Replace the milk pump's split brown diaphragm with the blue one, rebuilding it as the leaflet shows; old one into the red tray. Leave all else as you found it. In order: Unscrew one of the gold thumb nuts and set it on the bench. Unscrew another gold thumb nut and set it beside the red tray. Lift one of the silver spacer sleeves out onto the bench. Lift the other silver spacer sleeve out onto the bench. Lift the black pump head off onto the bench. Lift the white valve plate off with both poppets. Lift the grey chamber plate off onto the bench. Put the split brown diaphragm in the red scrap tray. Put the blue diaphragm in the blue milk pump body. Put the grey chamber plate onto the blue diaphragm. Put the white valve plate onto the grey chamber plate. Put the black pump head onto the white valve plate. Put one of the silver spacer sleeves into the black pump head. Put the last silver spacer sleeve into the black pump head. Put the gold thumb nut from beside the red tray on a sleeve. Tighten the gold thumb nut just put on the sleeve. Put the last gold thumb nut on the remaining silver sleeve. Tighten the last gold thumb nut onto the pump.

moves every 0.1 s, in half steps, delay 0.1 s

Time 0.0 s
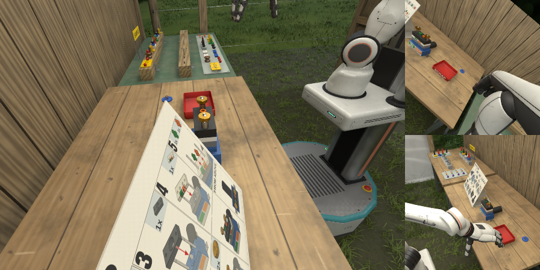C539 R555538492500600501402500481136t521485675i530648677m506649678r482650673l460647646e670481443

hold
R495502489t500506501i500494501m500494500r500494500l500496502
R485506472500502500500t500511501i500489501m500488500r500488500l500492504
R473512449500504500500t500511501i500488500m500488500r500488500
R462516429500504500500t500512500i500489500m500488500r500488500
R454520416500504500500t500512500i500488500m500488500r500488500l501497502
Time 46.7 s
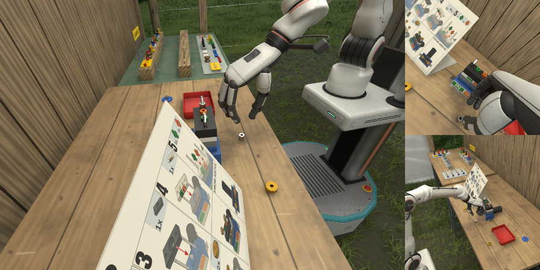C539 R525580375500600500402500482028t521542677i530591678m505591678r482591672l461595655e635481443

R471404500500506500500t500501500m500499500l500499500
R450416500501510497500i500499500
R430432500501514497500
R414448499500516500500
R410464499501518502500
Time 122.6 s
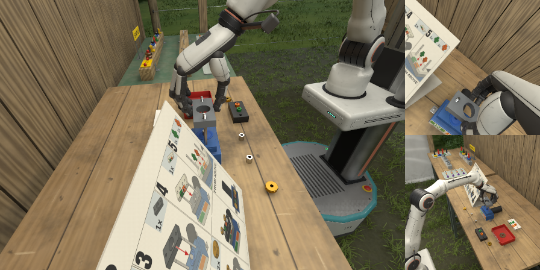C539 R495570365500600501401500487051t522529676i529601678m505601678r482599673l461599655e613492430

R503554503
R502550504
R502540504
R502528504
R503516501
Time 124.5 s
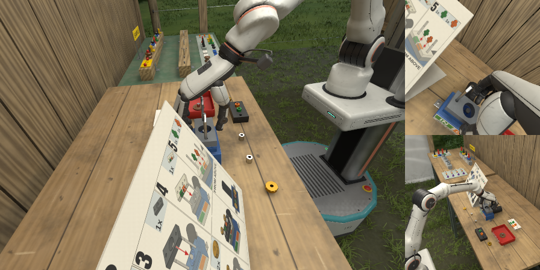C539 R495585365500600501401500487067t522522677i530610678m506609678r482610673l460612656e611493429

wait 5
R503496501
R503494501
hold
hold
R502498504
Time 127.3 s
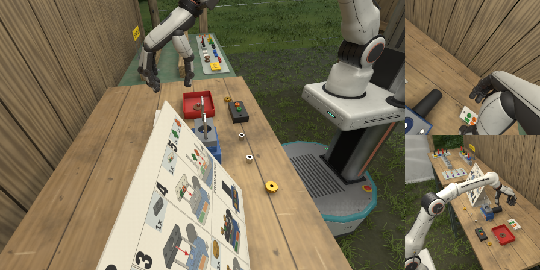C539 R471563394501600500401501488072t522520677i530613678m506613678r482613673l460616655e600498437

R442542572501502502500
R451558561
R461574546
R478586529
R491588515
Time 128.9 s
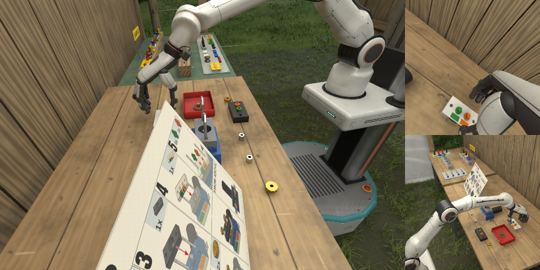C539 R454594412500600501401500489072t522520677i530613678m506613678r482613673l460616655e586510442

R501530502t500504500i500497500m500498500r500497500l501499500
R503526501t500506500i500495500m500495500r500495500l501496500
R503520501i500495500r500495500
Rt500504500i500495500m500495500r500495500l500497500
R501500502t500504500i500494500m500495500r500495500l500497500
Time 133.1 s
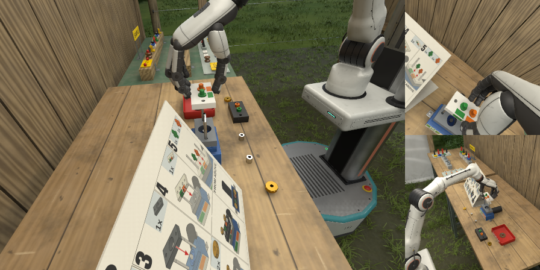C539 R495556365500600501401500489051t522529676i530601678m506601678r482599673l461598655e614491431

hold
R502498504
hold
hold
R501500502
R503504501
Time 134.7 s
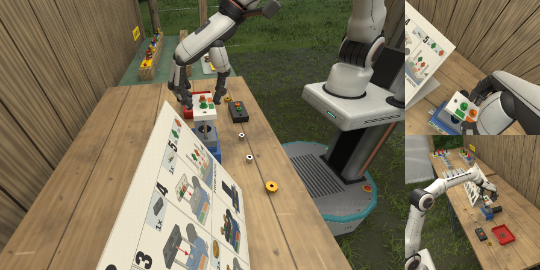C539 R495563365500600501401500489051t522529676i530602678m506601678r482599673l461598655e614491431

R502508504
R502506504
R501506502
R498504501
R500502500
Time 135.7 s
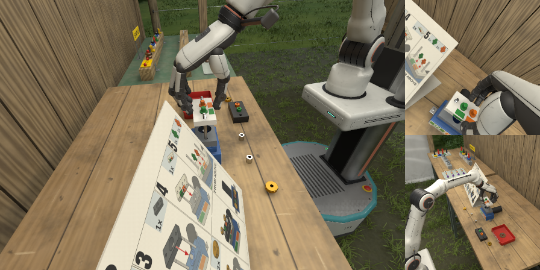C539 R495567365500600501401500489051t522529676i530601678m506601678r482599673l461598655e614492430

R502496505
R501496506
hold
R499496503
hold
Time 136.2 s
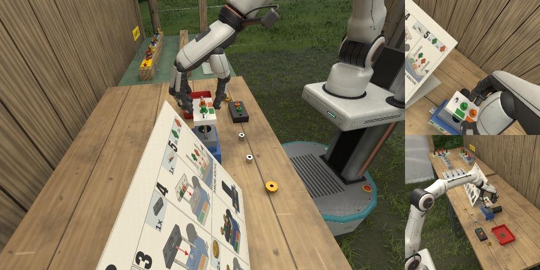C539 R495567366500600500401500489051t522529676i530602678m506601678r482599673l461598655e614491431

R498498501
R502498499
hold
R503500503i499490499m501495499r500497499
hold
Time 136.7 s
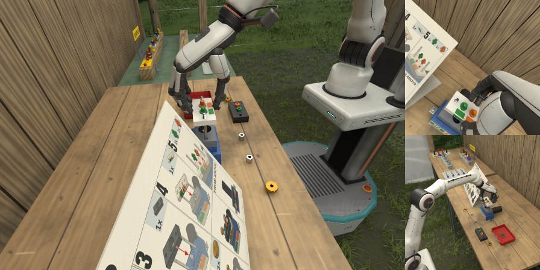C539 R495567365500600501401500489051t522529676i530602678m506601678r482599673l461598655e613492430

R502500504
hold
hold
hold
R503510503
R503524503
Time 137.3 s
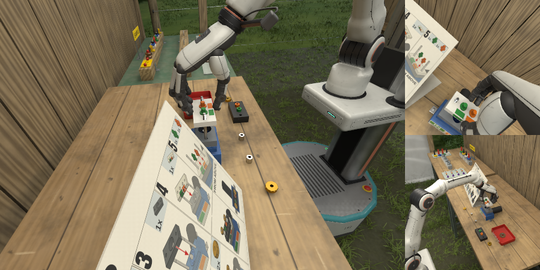C539 R495568365500600500401500489051t522529676i530602679m506601678r482598672l461598655e613492430

R502536504
R501540502
R501534502
R503526503
R503516503
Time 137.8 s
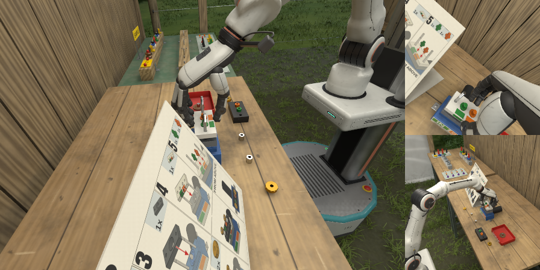C539 R495578365501600501401501489051t522529676i530602679m506601678r482598672l461598655e612492430

R502512504
hold
Rt501515498r500499500
hold
hold
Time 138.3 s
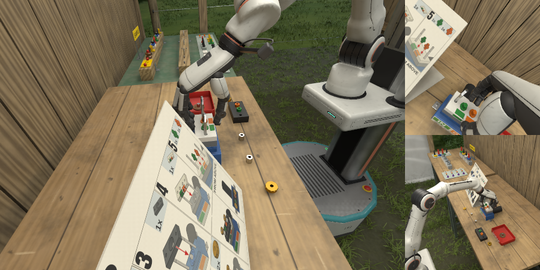C539 R495580365500600500401500488051t522529677i530601679m506601678r482598672l461598655e612493429

R503500501t500508499i500495499m500498499
Rt500500499i500501500m500501500r500500499
Rt500499500r500501500l500501500
Rt500499500i500502500m500502500r500502500l500502500
R502498504t500498500i500502500m500502500r500503500l500503500
Rt500498500i500503500m500503500r500503500l500504500
Rt500493500i500509500m500508500r500511500l500512500
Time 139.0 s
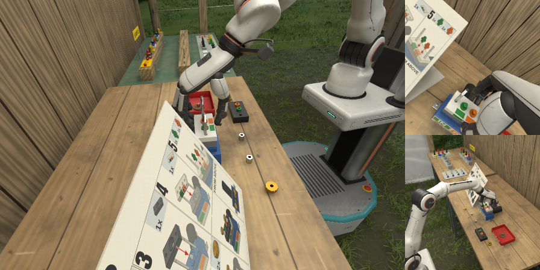C539 R495580365500600501401500488057t522526677i530604679m506604678r482601672l461601655e612493429

Rt500496500i500507500l500513500
Ri500504499
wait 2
Rm499500500
R501496502
R501494502
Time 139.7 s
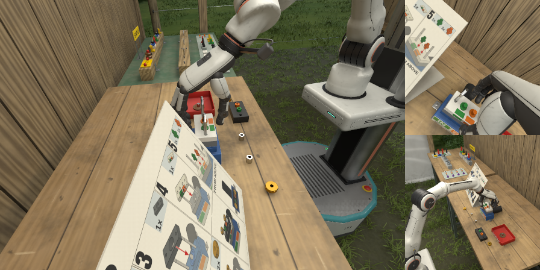C539 R495580365500600500401500489068t522522677i530611678m506611678r482611672l461614655e612493429

hold
hold
hold
R503478501t500498500i500502500m500502500r500503501l500503500
R503454501
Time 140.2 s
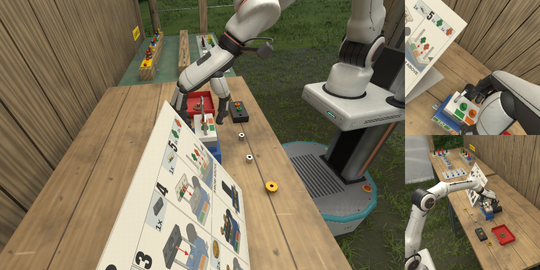C539 R495580365501600501401501489069t522522677i530611678m505611678r482611672l461614655e612493429

R501424502r500502500
R502408505
R512402517
R522412534
R538452560
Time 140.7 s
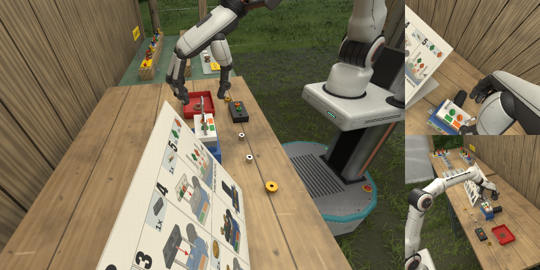C539 R497558367500600500401500489072t522520677i530613678m505613678r482614672l461617655e615490432

R551492580
R556522587
R556532587
R555536583
R555538583
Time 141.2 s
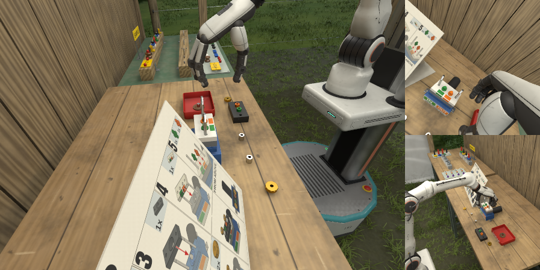C539 R510559389500600500401500488072t522520677i530613678m505613678r482614672l461617655e632481445

R555540585502502499500
R552544582
R548556573
R540570561
R528582544
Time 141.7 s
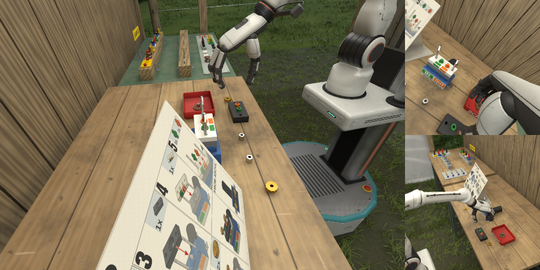C539 R524573410499600500401499489072t522520677i530613678m505613678r482614672l461617655e648478454

R517584528
R510570513
R504548505
R501524502
hold
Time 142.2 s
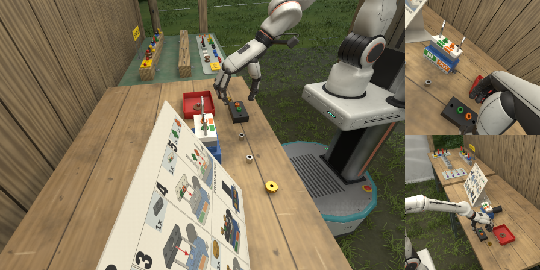C539 R527591415500600500401500489072t522520677i530613678m505613678r482614672l461617655e646479454

hold
R501510502
R501526502
R501538502
R501540502t500503500i500497500m500497500r500497500l500499500
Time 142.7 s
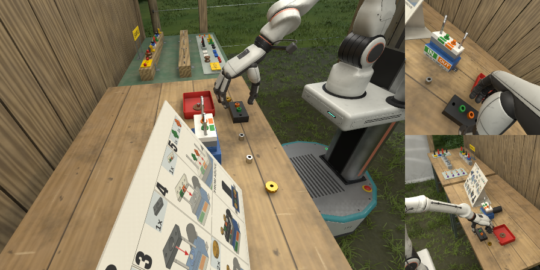C539 R527595415500600501401500489072t522520677i530613678m505613678r482614672l461617655e644479453

R501532502t500506500i500495500m500495500r500495500l500497500
R503522501m500495500r500495500
R503510501t500504500i500496500m500495500r500495500l500497500
R501502502t500504500i500496500m500495500r500495500l500497500
Ri500496500m500495500r500495500l500497500
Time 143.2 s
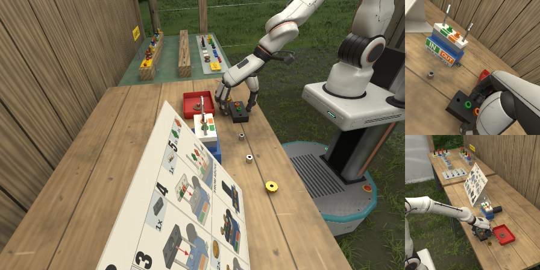C539 R527602415500600501401500489060t522526677i530607678m505606678r482607672l461613655e640479451

Rt499504500i500496500m500495500r500495500l500497500
R501500502t499504500i500496500m500495500r500495500l500497500
Rt500499500i500496500m501500500r500495500l500496500
Rt500504499i500499500m500499499l500493500
Rt501514498i500496499m500497499r500499500l500492500
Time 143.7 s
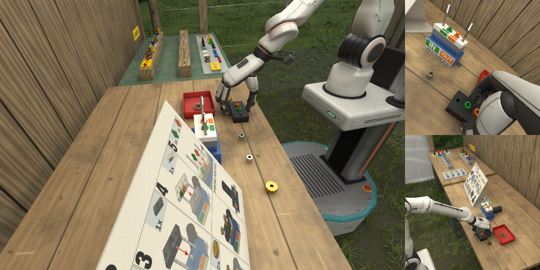C539 R527602415500600501401500489054t522527677i530602678m506602678r482600673l461608655e640479451

Rt501523495i500492498m500494498r500498500
Rt501523495i500490498
Rt501522495i500488498m500492498r500497499l500498500
Rr501496499
hold
Rt500522495r500497499
hold
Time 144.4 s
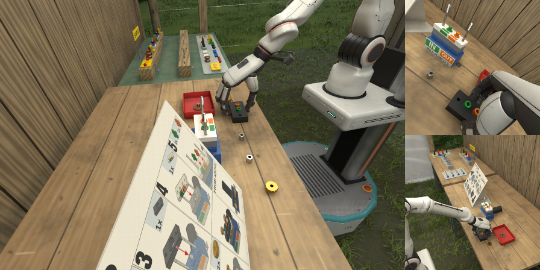C539 R527602415500600501401500489050t523530676i530603678m505601678r482600672l461600655e640479451

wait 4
R502484499t499522495r501498500
R502462499
R500434500
R500414500
R499402498
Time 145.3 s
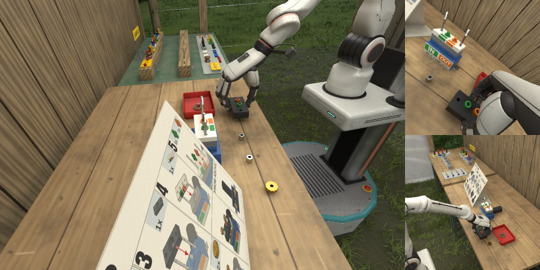C539 R527595415500600501401500489050t522530676i530603678m505602678r483600673l461600655e644479453

R496396495
R487396480499498498500
R477404462
R463426442
R454446426500498500500
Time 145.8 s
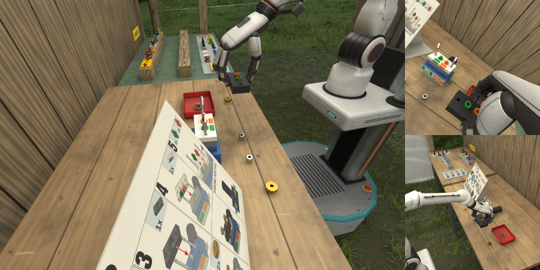C539 R524568410500600500401500489050t522530676i530603678m505602678r483601673l461600655e650478455

R447462416
R446470414
R446474413498498501500
R446474413
R445474415499498503500
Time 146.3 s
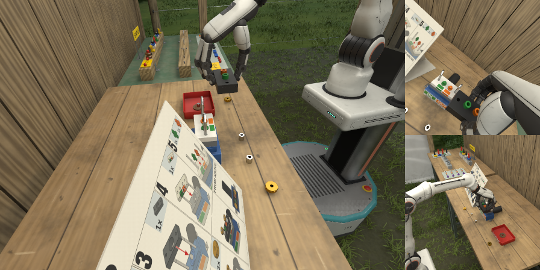C539 R510558388501600501401501488050t522530676i530603678m505602678r483601673l461600655e632481445

R448476418t499521496m501493498r500497499
R456482430
R465492446496498502500
R479506468
R492518486
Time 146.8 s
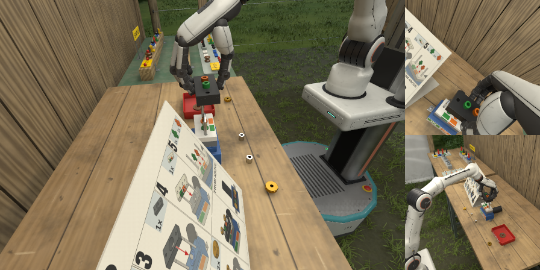C539 R497554367501600501401501486051t522530676i530602678m506602678r482600672l461600655e615490432

R500514500499500503500
hold
R502494504
hold
hold
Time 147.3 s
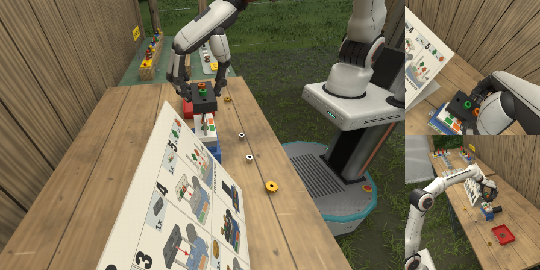C539 R495557365500600501401500486051t522530677i530602678m506602678r482600672l461600655e614491431

hold
R502496504
hold
R502496504
R502496504
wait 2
R502498504500502500500
R501504502500504500500
R503508501498504501500
R503508501
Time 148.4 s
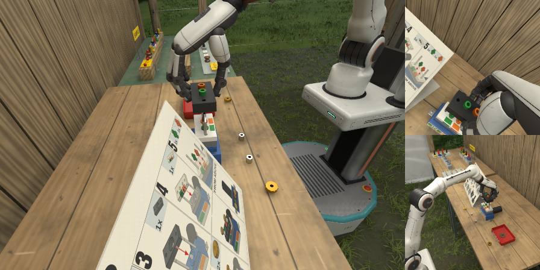C539 R495557365500600501401500488051t522530677i530602678m506602678r482600672l461600655e614491431

R502506504
R502508504
R502508504
R501506502
R503508501
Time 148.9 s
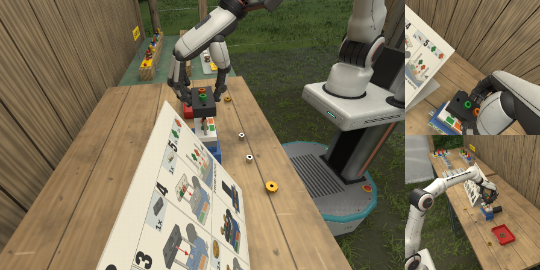C539 R495561365500600500401500488051t522530677i530602678m506602678r482600672l461600655e614491431

R503508503
R502508504
R502506504
R501508502
R501506502
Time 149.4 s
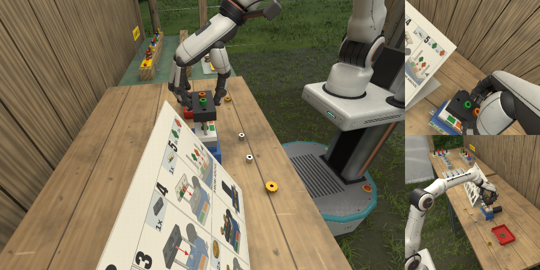C539 R495564365500600500401500488051t522530677i530602678m506602678r482600672l461600655e614491431

R502506504
R499504503
R498502501
R502498499
R504496500500500500500
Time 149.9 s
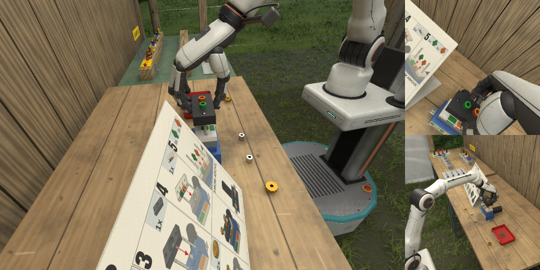C539 R495566365500600500401500488051t522530677i530602678m506601678r482600672l461600655e613492430

R505496502
R506498504
hold
R504496505
R502496505
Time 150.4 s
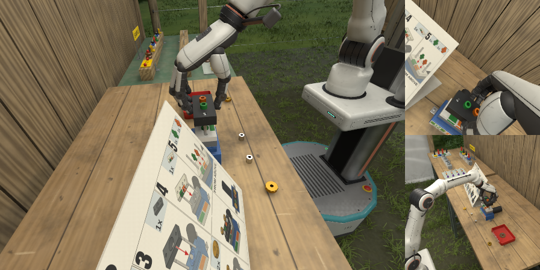C539 R495566365500600500401500488051t522530677i530602678m506602678r482601672l461600655e614491430

R501496506
R500496504
hold
R499496503
R498496501
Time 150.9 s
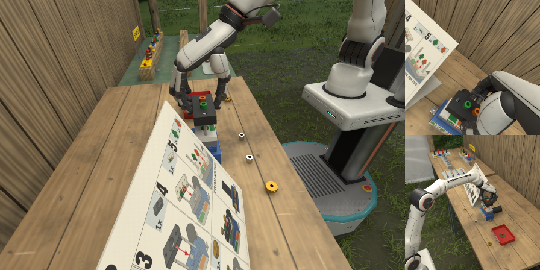C539 R495566365500600500401500488051t522530677i530602678m506602678r482601672l461600655e614491430

R500498500
R504498500
R503500503
R504500505
hold
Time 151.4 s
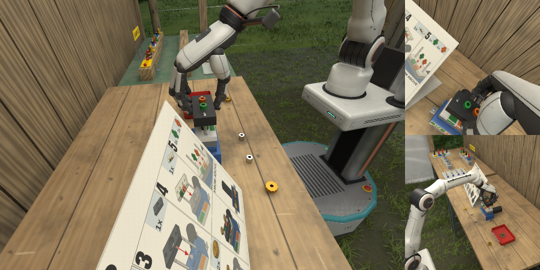C539 R495567365500600500401500488051t522530677i530602678m506602678r482601672l461600655e614491430

hold
R501512502
R501528502
R502534504t501522495i499489498
R502528504
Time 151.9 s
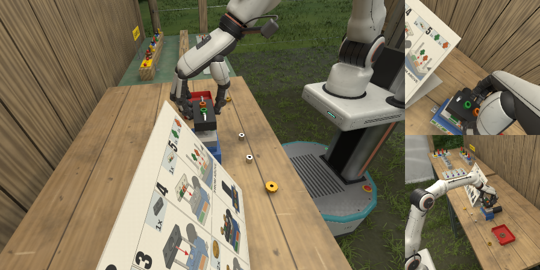C539 R495572365500600500401500488051t522530677i530602678m506602678r482601672l461600655e613492430

R502522504
R503516503
R503506503
hold
hold
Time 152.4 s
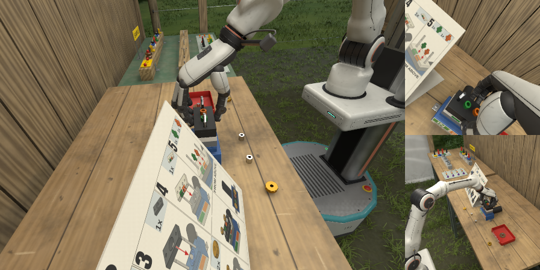C539 R495576365500600500401500488052t522529677i530603678m506602678r482601673l461600655e613492430

Rt500511498i500494499m500496499r500499500
Rt501500500i500499500m500499500r500499500
Rt500499500i500501500m500501500r500501500l500501500
Rt500499500i500502500m500502500r500502500l500502500
Rt500499500i500502500m500502500r500503500l500503500
Rt500498500i500502500m500503500r500503500l500504500
R501498502t499493500i500507500m500507500r500509500l500512500
Ri500506500l500512500
Ri500503500
hold
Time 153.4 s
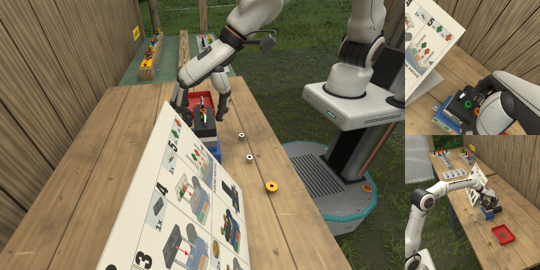C539 R495576365500600500401500488066t522523677i530611678m506610678r482610673l460612656e613492430

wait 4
R501496502
R501494502
hold
hold
hold
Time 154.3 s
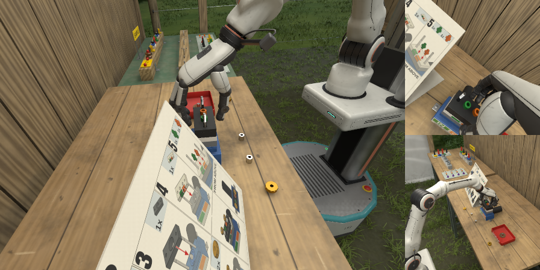C539 R495576365500600500401500488068t521521677i530611678m506611678r482612673l460614655e613492430

R502478504
R502456504
R503430501
R508418499t500505500i500497500m500497500r500497500l501499500
R532422488500504500500t500510500i500491500m500491500r500492500l501493500
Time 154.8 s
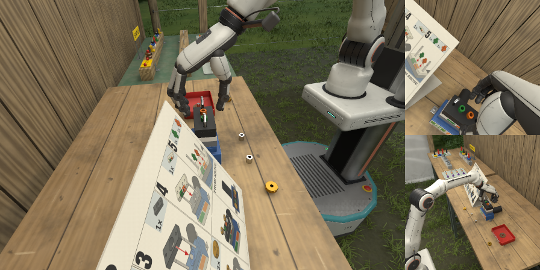C539 R495565365500600500401500489068t521522677i530611678m506611678r482612673l460614655e614491430

R559442476500508500500t500513500i500488500m500488500r500488500l500490500
R579474465502510499500t500511500i500488500m500488500r500488500l500490500
R588500461502512499500t500510500i500489500m500488500r500488500l500490500
R588526461502512499500t500503500i500494500m500495500r500495500l500490500
R582540463502510499500t500503500i500496500m500496500r500496500l500495500
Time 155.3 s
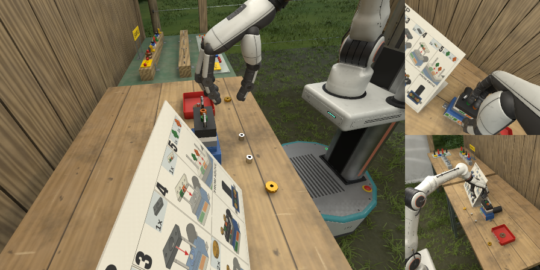C539 R513556356499600500400499498034t522538677i530594678m506593678r482594673l461600656e623487431

R567564473501508497500t500499500m500499500l500497499
R545580482501506497500t500506499i500496499m500497499
R525594493t500502500i500499500m500499500l500499500
R511598500t500505499i500498499m500498499
R503594503t499500500i500502500m500501500
